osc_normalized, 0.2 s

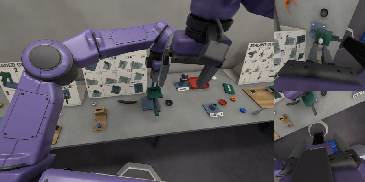R 346 -94 402, 0 0 -100, 0 -100 0, 94. L 526 -41 245, 0 0 -100, -98 -22 0, 20. Base. Camera 127 7 607, 65 6 -76, 9 -100 0

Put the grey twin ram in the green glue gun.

[0.000, 0.000, 0.000, 0.000, 0.000, 0.000, -1.00, 0.001, 0.000, -0.233, 0.000, 0.000, 0.000, 0.99, 0.000, 0.000, 0.000]
